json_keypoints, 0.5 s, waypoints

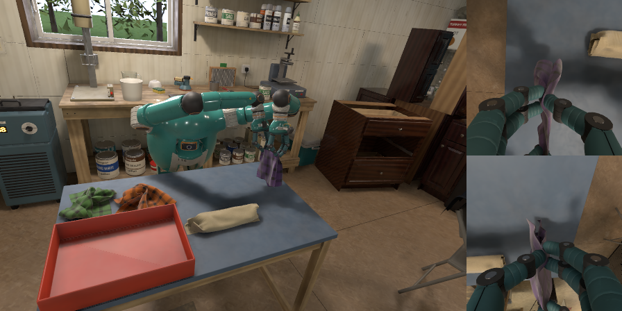R 418 270 175, 39 10 -91, -7 99 8, 0, tips 0 -6 143, 12 7 144, -12 6 145. L 524 273 208, 20 1 -98, 1 -100 -1, 0, tips 0 7 143, 12 -8 145, -12 -8 145. Base. Camera 1330 -353 689, -79 40 -46, 40 91 11
{"right": {"points": [370.9, 257.2, 285.1, 418.4, 259.6, 174.5, 417.1, 279.5, 176.1], "thumb": [0.0, -6.3, 142.8], "index": [11.5, 6.5, 144.5], "middle": [-11.5, 5.7, 145.4]}, "left": {"points": [500.4, 271.4, 325.6, 524.0, 262.5, 207.8, 523.7, 282.5, 208.0], "thumb": [0.0, 7.0, 143.0], "index": [11.5, -7.5, 145.0], "middle": [-11.5, -8.0, 145.2]}, "base": [0.0, 0.0, 0.000]}

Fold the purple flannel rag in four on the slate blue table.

{"right": {"points": [374.8, 253.9, 266.4, 441.6, 254.8, 166.2, 440.3, 274.7, 167.5], "thumb": [0.0, 9.5, 134.4], "index": [11.5, -5.1, 139.2], "middle": [-11.5, -9.4, 138.0]}, "left": {"points": [499.5, 266.0, 333.4, 538.2, 257.1, 219.7, 537.9, 277.1, 219.8], "thumb": [0.0, -9.7, 133.9], "index": [11.5, 6.3, 138.6], "middle": [-11.5, 6.8, 138.2]}, "base": [-0.5, 0.1, 0.000]}
